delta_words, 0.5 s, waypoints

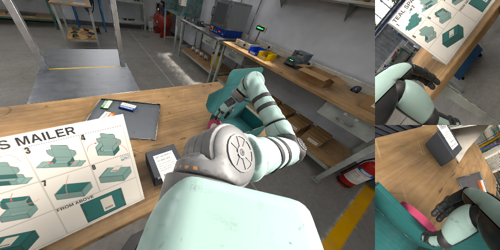R 238 417 508, 9 98 20, -89 17 -42, 28, tips 13 19 105, 17 59 105, 4 59 106. L -391 450 -246, -6 98 20, 27 21 -94, 62, tips 12 -2 104, 17 -76 105, 4 -77 106. Base. Head -76 42. Camera 1336, 11 69 72, 99 -16 0

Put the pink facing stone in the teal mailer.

R left 3 down 20 near 1 ccw 3 open 1t500500500i500500500m500500500 L right 0 close 1t500500500i500501500 B500500500
